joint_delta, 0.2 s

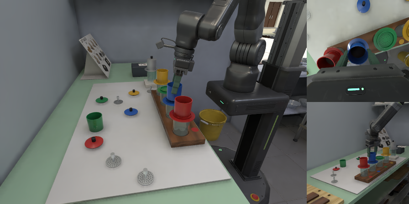R joints -33 26 111 -13 37 57, 439 136 161, 17 -5 -98, -25 -97 1, 56. Torso joints 481. Base. Camera 620 716 409, -15 -87 -46, -99 16 1

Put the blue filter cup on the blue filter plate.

R501509505496486505490 B500500500
